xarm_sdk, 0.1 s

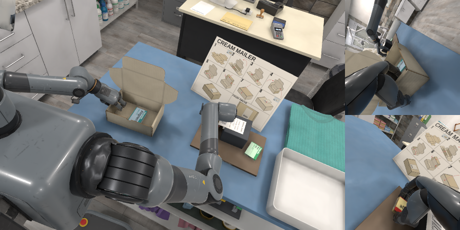R 643 -383 888, 0 2 -100, 99 11 0, 35, tips 17 15 123, 25 66 124, 6 66 124, -14 66 121. L 531 64 902, 35 -5 -93, -3 100 -6, 35, tips 17 -21 124, 26 -72 125, 6 -72 125, -13 -40 66. Base. Camera -105 -315 1767, 62 10 -78, 31 -94 12
right.set_servo_cartesian([642.8, -382.6, 887.6, -179.9, -1.1, 96.3])
right.set_gripper_position(313)
right.move_thumb(16.6, 14.6, 123.5)
right.move_index(25.3, 66.3, 124.3)
right.move_middle(5.6, 66.5, 123.9)
right.move_ring(-14.3, 66.0, 121.1)
left.set_servo_cartesian([531.4, 64.2, 901.9, -176.2, 20.6, -176.7])
left.set_gripper_position(306)
left.move_thumb(16.8, -21.0, 123.7)
left.move_index(25.8, -72.1, 124.8)
left.move_middle(5.6, -72.0, 124.7)
left.move_ring(-13.1, -40.0, 66.4)
base.move(0.0, 0.0, 0.0)

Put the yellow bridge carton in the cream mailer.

right.set_servo_cartesian([643.7, -383.8, 902.9, -180.1, -1.1, 96.3])
right.set_gripper_position(180)
right.move_thumb(17.6, 33.6, 120.5)
right.move_index(24.4, 59.1, 122.2)
right.move_middle(5.6, 63.1, 122.9)
right.move_ring(-13.7, 64.3, 120.9)
left.set_servo_cartesian([529.6, 63.5, 894.5, -176.6, 19.9, -176.9])
left.set_gripper_position(307)
left.move_thumb(16.7, -20.6, 123.1)
left.move_index(25.4, -71.6, 124.8)
left.move_middle(5.6, -72.5, 124.7)
left.move_ring(-13.1, -40.9, 69.9)
